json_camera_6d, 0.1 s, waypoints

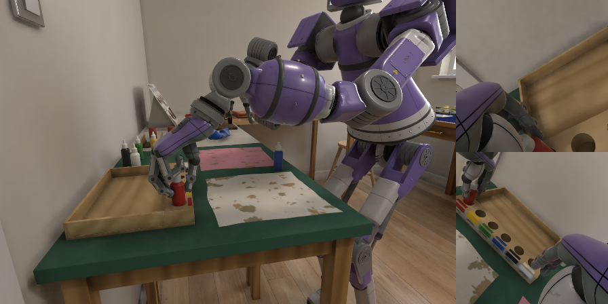R 16 -88 737, 3 96 26, -92 13 -38, 96, tips 15 -12 123, 23 106 124, 6 106 125, -10 40 66. L -97 67 485, 3 96 27, 94 -11 31, 21, tips 15 -28 124, 24 -64 125, 6 -63 125, -10 -43 56. Base. Camera 259, -3 -96 -26
{"right": {"position": [0.016, -0.088, 0.737], "rotation": [0.397, 0.232, -0.888, -0.918, 0.130, -0.376], "gripper": 0.096, "thumb": [0.015, -0.012, 0.123], "index": [0.023, 0.106, 0.124], "middle": [0.006, 0.106, 0.125], "ring": [-0.010, 0.040, 0.066]}, "left": {"position": [-0.097, 0.067, 0.485], "rotation": [-0.330, -0.242, 0.913, 0.944, -0.112, 0.311], "gripper": 0.021, "thumb": [0.015, -0.028, 0.124], "index": [0.024, -0.064, 0.125], "middle": [0.006, -0.063, 0.125], "ring": [-0.010, -0.043, 0.056]}, "base": [0.000, 0.000, 0.000]}

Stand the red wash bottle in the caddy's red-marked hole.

{"right": {"position": [0.016, -0.089, 0.736], "rotation": [0.397, 0.232, -0.888, -0.918, 0.130, -0.376], "gripper": 0.096, "thumb": [0.015, -0.012, 0.123], "index": [0.023, 0.106, 0.124], "middle": [0.006, 0.106, 0.125], "ring": [-0.010, 0.040, 0.066]}, "left": {"position": [-0.097, 0.078, 0.488], "rotation": [-0.334, -0.236, 0.912, 0.942, -0.115, 0.315], "gripper": 0.005, "thumb": [0.016, -0.035, 0.123], "index": [0.023, -0.061, 0.124], "middle": [0.006, -0.058, 0.123], "ring": [-0.010, -0.043, 0.057]}, "base": [0.000, 0.000, 0.000]}
